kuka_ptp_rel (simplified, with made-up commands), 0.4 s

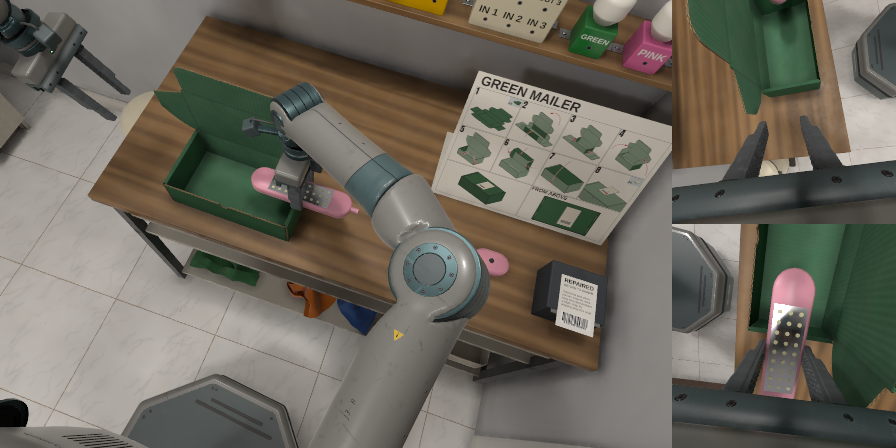R joints 112 10 -113 78 116 -77 -34, 661 -5 858, 0 0 -100, 100 8 0, 53. L joints 107 62 -89 90 109 -86 -57, 638 393 950, 19 -33 -93, -98 -8 -17, 50. Torso joints 517. Base. Camera 280 -209 1659, 39 13 -91, 41 -91 5

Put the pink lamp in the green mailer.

R: PTP_REL {A1 -1.76, A2 -12.44, A3 1.53, A4 -10.17, A5 1.75, A6 -1.16, A7 2.96}
R: GRIP(41.9)
L: PTP_REL {A1 0.05, A2 -0.06, A3 0.01, A4 0.01, A5 -0.01, A6 -0.04, A7 0.08}
